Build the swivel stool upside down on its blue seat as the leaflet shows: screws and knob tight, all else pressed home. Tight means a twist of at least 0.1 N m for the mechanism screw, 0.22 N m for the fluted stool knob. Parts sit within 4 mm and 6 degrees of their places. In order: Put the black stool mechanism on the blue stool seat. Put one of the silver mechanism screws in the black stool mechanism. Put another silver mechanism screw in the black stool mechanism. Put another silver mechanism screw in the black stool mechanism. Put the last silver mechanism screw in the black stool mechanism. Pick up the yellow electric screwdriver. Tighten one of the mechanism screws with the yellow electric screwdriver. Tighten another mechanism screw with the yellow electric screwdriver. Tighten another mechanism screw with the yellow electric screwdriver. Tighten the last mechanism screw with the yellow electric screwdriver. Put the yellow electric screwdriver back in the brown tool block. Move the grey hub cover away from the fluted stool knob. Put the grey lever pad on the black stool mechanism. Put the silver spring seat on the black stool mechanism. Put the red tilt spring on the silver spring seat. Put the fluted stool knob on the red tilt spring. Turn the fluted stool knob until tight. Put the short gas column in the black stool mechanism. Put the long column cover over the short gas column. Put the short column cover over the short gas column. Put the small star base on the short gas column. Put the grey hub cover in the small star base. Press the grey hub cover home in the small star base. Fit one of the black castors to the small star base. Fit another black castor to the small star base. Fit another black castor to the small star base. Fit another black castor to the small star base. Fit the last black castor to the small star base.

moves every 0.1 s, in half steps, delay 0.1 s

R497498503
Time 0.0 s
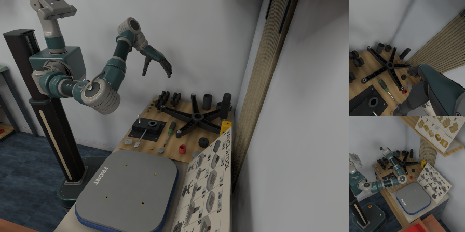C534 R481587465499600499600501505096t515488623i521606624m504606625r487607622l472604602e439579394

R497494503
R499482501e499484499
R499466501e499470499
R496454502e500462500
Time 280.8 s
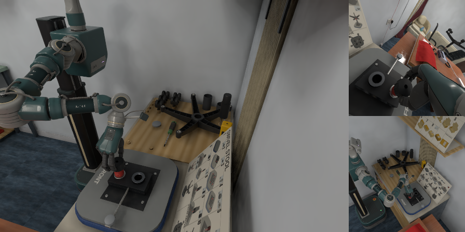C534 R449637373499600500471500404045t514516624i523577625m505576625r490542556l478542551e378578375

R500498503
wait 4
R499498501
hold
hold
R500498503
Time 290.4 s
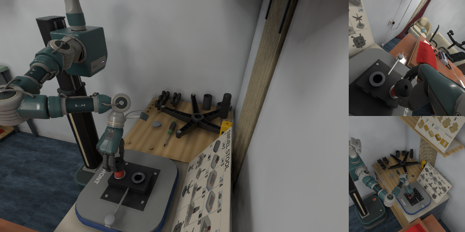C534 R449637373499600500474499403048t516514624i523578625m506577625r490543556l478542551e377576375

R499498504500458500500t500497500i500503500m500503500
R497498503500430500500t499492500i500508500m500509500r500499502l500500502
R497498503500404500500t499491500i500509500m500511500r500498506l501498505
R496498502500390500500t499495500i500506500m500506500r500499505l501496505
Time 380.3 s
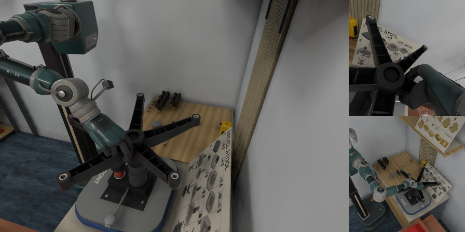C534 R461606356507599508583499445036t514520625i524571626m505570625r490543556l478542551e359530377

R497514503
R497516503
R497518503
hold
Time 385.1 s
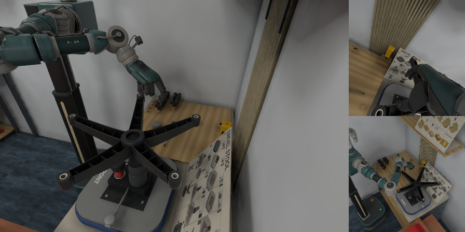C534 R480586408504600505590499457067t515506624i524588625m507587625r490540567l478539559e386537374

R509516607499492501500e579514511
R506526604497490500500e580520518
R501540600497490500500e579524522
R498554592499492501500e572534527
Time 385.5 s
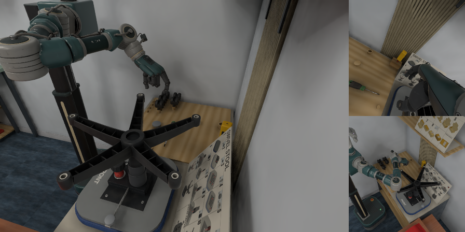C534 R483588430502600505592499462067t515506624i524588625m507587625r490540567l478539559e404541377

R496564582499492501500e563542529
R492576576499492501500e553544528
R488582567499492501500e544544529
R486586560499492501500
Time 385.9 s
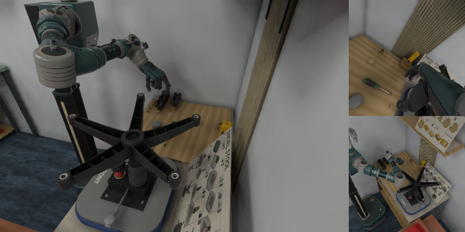C534 R483600449501600503595500468067t515506624i524588625m507587625r490540567l478539559e419549383

R486590557500492500500
R486592557499492499500
R488590556497492500500e528554538
R488590556499492501500e525552541
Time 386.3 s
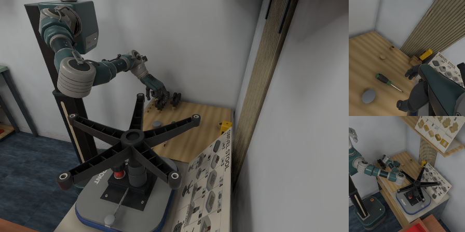C534 R480622463500600502597500474067t515506624i524588625m507587625r490540567l478539559e426561391

R486590555499492501500e521552543
R486590555497492500500e518554546
R486588552499494499500e514554547
R488584540500496500500e505548539
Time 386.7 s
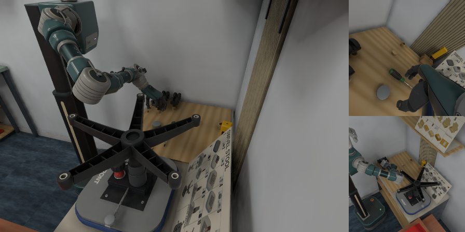C534 R477641474499600501598501480067t515506624i524588625m507587625r490540567l478539559e432573401

R491576525500496500500e499538528
R495562512e495528520
R497548506e494520513
R499526501e495510506
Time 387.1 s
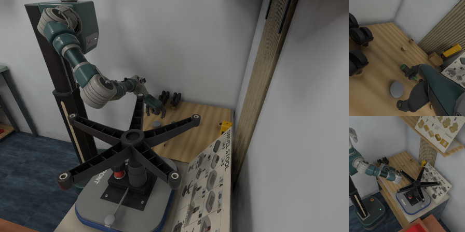C534 R476656480499600500599501483067t515506624i524588625m507587625r490540567l478539559e432581408

R499508501
R499500501
hold
hold
hold
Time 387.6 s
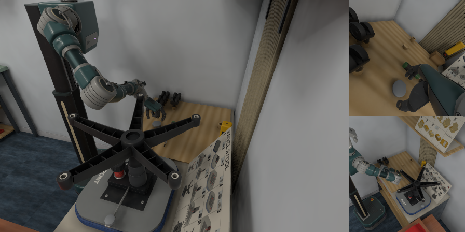C534 R476661480499600501599501483067t515506624i524588625m507587625r490540567l478539559e432583409

hold
R500500500
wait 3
R503512500
R507526501499500499500
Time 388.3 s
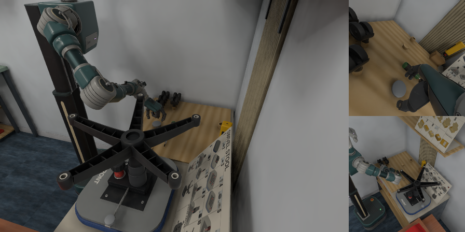C534 R476661480499600501599501483067t515506624i524588625m507587625r490540567l478539559e432583408

R507534501
R504532501
R500526500
R497518500
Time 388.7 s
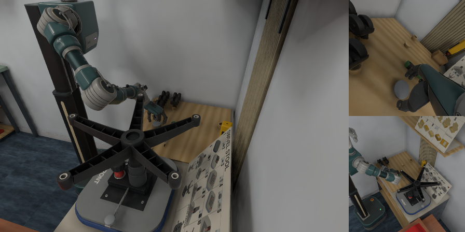C534 R477667480500600500599500483067t515506624i524588625m507587625r490540567l478539559e431585411

R499510501
hold
hold
hold
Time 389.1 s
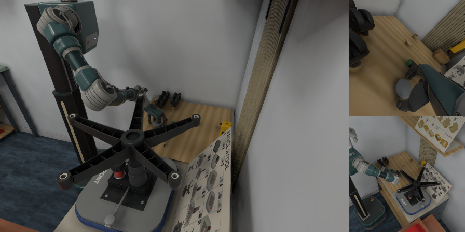C534 R477671480500600500599500483067t515506624i524588625m507587625r490540567l478539559e431587411

Rt500505500i500494500m500495500
hold
Rt500505500i500494500m500495500
Rt500505500i500495500m500495500
Ri500495500m500495500
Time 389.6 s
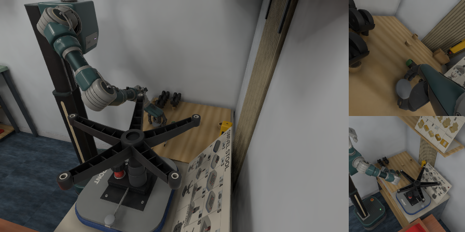C534 R477670480500600500599500483056t515511624i524581625m507582625r490540567l478539559e431587411

Rt500504500i500495500m500495500
Rt500499500i500500501m500495500
Ri500501500m500495500
Rt500505500i500498500m500499500
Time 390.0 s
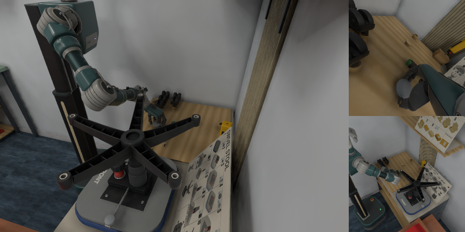C534 R477670480500600500599500483051t515512624i524579626m507577625r490540567l478539559e431587411

Rt501516498i499493499m500497499r500500498l501500498
Rt502524496i499489498m499493498r500500497
Rt502524496i499488498m499490497r500500497l501500497
R499486501t501524496i499486498m500487497r500500497e507490495
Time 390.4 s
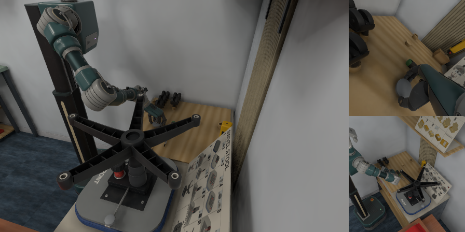C534 R477670480500600500599500483047t515515624i524578625m506577625r490540564l479539558e431587411

R499462501r500500497l501500498e511480488
R504436493m500488497r500500497l500500498e509468475
R510420480t502524495r500500497l500500498e502458464
R519412464e499448456
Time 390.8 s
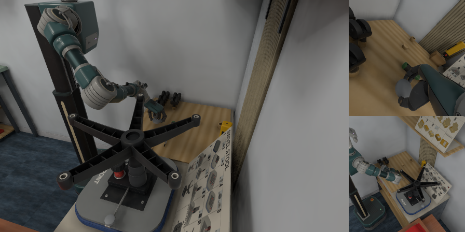C534 R478661478500600500599500483047t514514624i524577625m506576625r490539561l479539555e432583409

R527416449499502501500r500501497l500501498e494440449
R532420437e487438448
R535422434500502500500e480438450
R535424434500502500500r500501498l500501498e478440453
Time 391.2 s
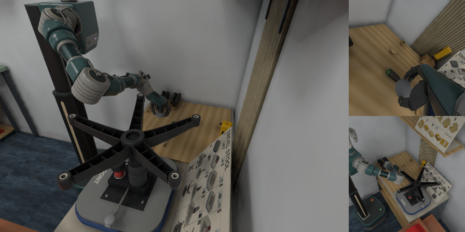C534 R483645468499600500598501482046t515515624i524577625m506576625r490540558l479540553e431571399

R533424436500502500500e476442457
R535424434
R535422434500502500500r499502499
R530424430
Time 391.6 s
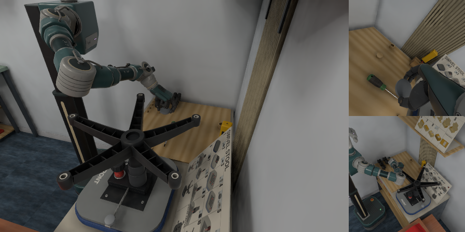C534 R491630454499600500598501481046t515515624i524577625m506576625r490541556l478541551e426559389

R524426428500502500500
R518430422
R509434417499502499500
R499438414e445456472
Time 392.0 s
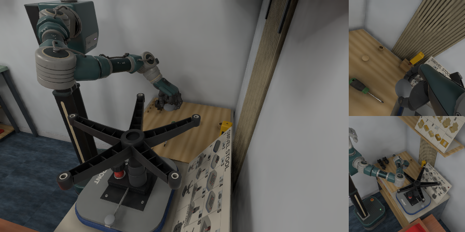C534 R497614438499600500598501480046t515515624i524577625m506576625r490543556l478541551e417549382

R491444411500502500500
R482450409500504500500
R472460405
R466464406
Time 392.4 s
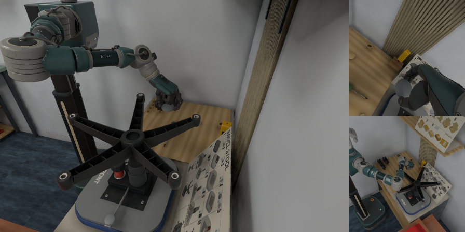C534 R495601416499600499597500477046t515515624i524577625m506576625r490543556l478541551e404541377

R464466406500502500500
R462468407
R461470406499502501500
R458470406499502501500
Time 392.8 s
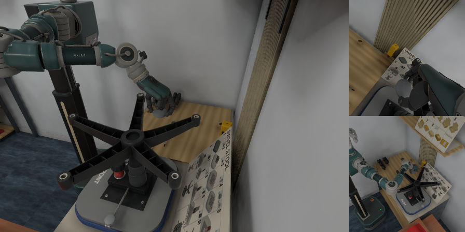C534 R487595395499600500597501476046t515515624i524577625m506576625r490543556l478541551e387537374

R455468409500502500500
R450462415
R446458425500502500500
R448472441
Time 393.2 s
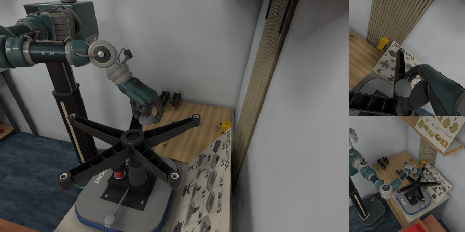C534 R478587375499600500597501475046t515515624i524577625m506576625r490543556l478541551e373535374

R458504457
R473528473
R488538489
R497530500
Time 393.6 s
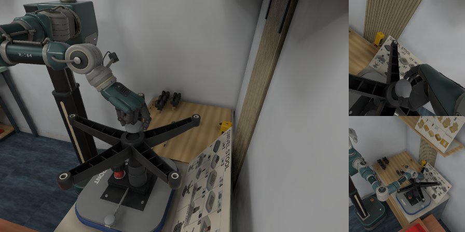C534 R470589367499600500597501475046t515515624i524577625m506576625r490543556l478541551e365533376

R499514504
hold
hold
hold
hold
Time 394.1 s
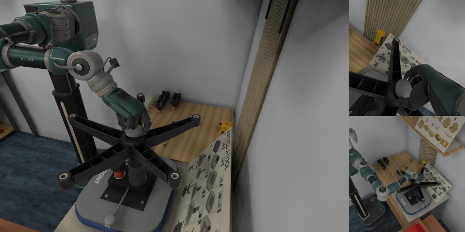C534 R470592367499600500597501475046t515515624i524577625m506576625r490543556l478541551e365533376

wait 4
R497500503
R493504505
R492506506
R490506505499502499500
R492506506
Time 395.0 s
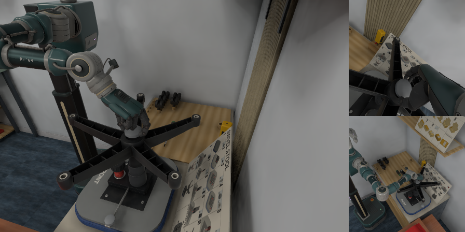C534 R470593367499600500597501475046t515515624i524577625m506576625r490543556l478541551e364533376

R493506505
R497506503
R497506503
R497504503
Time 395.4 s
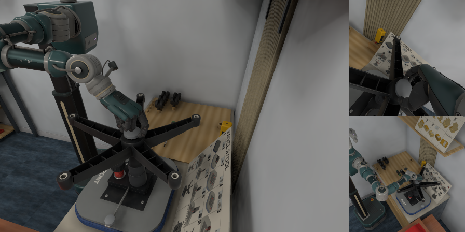C534 R469595368499600499597500474046t515515624i524577625m506576625r490543556l478541551e363532376

R497504503
R499504501
hold
R499502501
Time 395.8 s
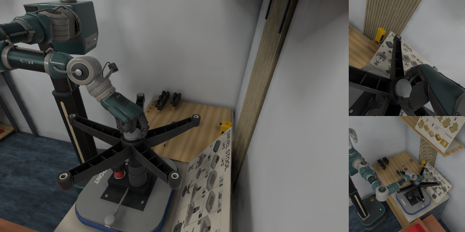C534 R469596367499600499596500474046t515515624i524577625m506576625r490543556l478541551e364532376

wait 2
R499498504
hold
Rt501512499i499493499m500494499
Rt501500500i500499500m500499500
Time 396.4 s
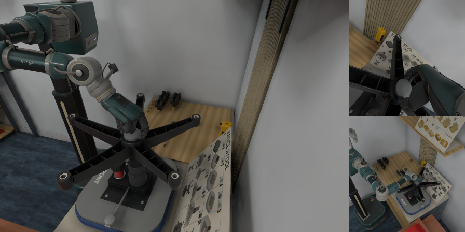C534 R469596367499600499596500474046t515515624i524577625m506576625r490543556l478541551e364532376

Rt500499500i500501500m500501500
Rt500499500i500502500m500502500
Rt500499500i500502500m500502500
Rt500498500i500503500m500503500
Rt500497500i500505500m500505500r500500503l500500502
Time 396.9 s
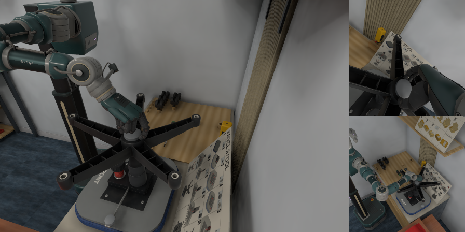C534 R469596368499600499597500474052t515512624i524579626m506579625r490543556l478541551e364532376

Rt500498500r500499504l500499503
Rr500498507l501498506
Ri499500500
R497494503r500500504l500500503
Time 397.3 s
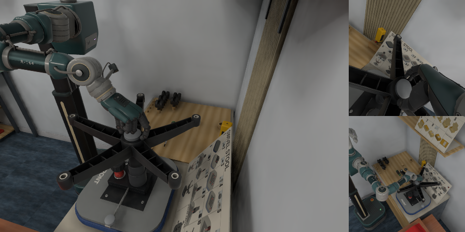C534 R469596368499600499597500474058t515510624i524584626m506583625r490541562l478540556e364532376

R497486503t500501500r500500502l500500502
R499482504r500500502l500500502
R500482503
R500486503r500500501
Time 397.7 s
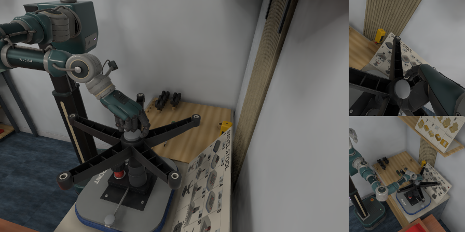C534 R469594368499600499597500474058t515510624i523583626m506583625r490541565l478539559e363532376

Rl501500501
R497496503
hold
hold
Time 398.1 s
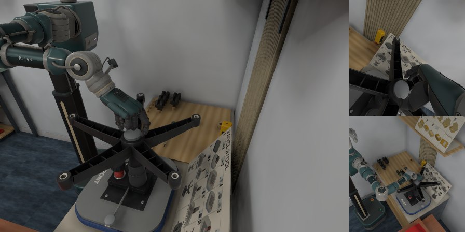C534 R469593368499600499597500474058t515510624i523583626m506583625r490541566l479539560e363532376

hold
Rt500503500i500498500m500497500
Rt500508500i500492500m500491500
Rt500512500i500488500m500488500
Rt500511500i500488500m500488500
Rt500511500i500487500m500488500
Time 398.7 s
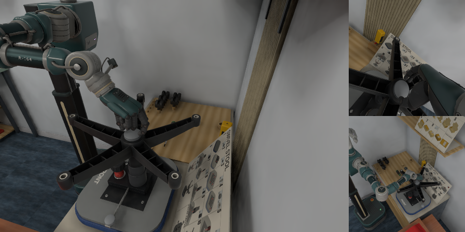C534 R469593368499600499597500474043t515517625i523576626m506575625r490541566l479539560e363532376

Rt500510500i500487500m500488500
Rt500510500i500494500m500494500
Rt500504500i500495500m500496500
Rt500504500
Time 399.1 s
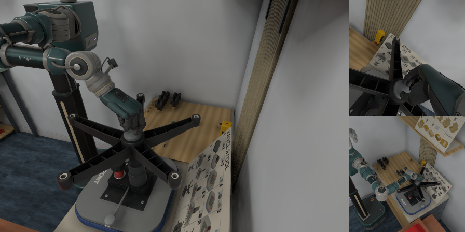C534 R469593368499600499597500474016t515530625i523561626m506561626r490541566l479539560e363532376

Rt501505499i500496499m500496499l500500499
Rt500502500i500499500m500499500l500499500
R500502503
R500506503i500501500m500501500
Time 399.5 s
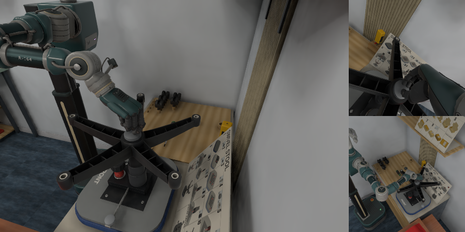C534 R469593368499600499597500474008t515535624i524558625m506558625r490541566l479539559e363532376

R497508503
R497508503l500501500
R497508503
R497510503
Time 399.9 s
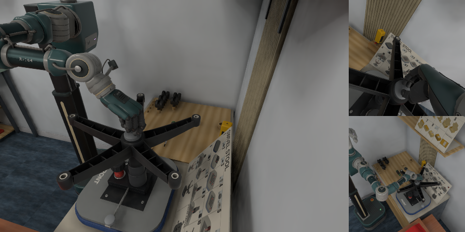C534 R469594368499600499597500474010t515534625i524559625m506559625r490541566l479538560e363532376

hold
R499510501
Rt501499500
hold
R499506501t501496500i500503500m500503500
R499484501t501490500i500509500m500508500
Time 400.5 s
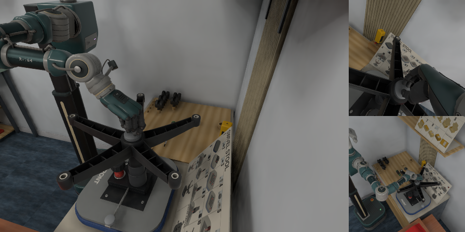C534 R469594368500600499597500474009t515535624i524559625m506559625r490541566l478539560e364532376

R499458507t501482500i501516500m500513500e492504500
R500440533t500481500i500518500m500516500e494506500
R502446561t499483500i500517500m500517500
R505476588m500513500
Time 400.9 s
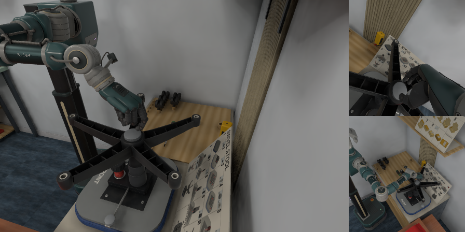C534 R469587370499600499596500474039t516519624i524574625m506572625r490541566l478539560e363533376

R506506604m500507500
R505514612
R506508613
R505502614
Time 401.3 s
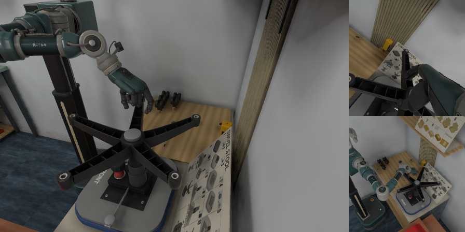C534 R470585390499600499596500474060t515509624i524584625m506585625r490541566l478539560e366533375

R507500616
R507500616
R505500614
R505500614
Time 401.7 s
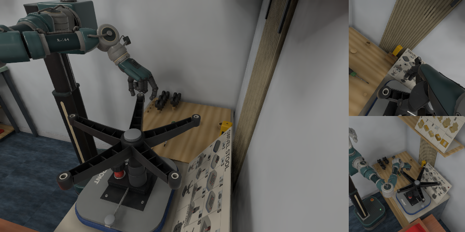C534 R472586411500600499596500474061t515509624i524584625m506585625r490541566l478539560e379535374

R505502614e604514510
R505508614e612512519
R506512613
R505522612
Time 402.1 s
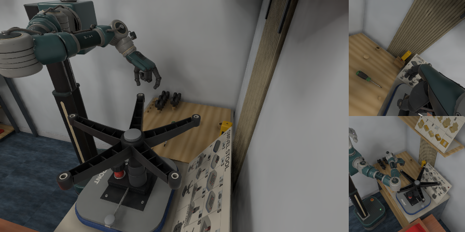C534 R473586435500600499596500474061t515509624i524584625m506585625r490541566l478539560e402538376

R503530610
R502540606
R503548602e599536569
R503558596e585540573
